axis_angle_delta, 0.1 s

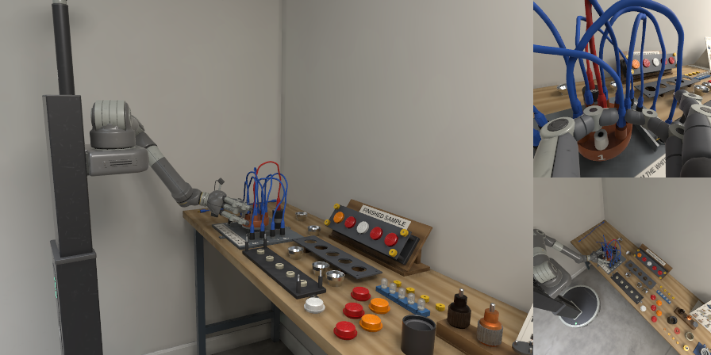R 576 -45 107, 82 -54 -20, -55 -83 -1, 7, tips 0 -17 156, 30 95 176, 0 13 159, -30 100 174. Base. Camera -228 -1531 558, 50 84 -18, 86 -51 1

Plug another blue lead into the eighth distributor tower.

position: -0.2 0.2 -0.7; rotation: 0.63 0.78 0.00 0.4; gripper: 0.0; thumb: 0.0 1.7 -1.0; index: 0.0 0.0 0.0; middle: 0.0 -2.9 -2.0; ring: 0.0 0.0 0.0
base: 0.0 0.0 0.0
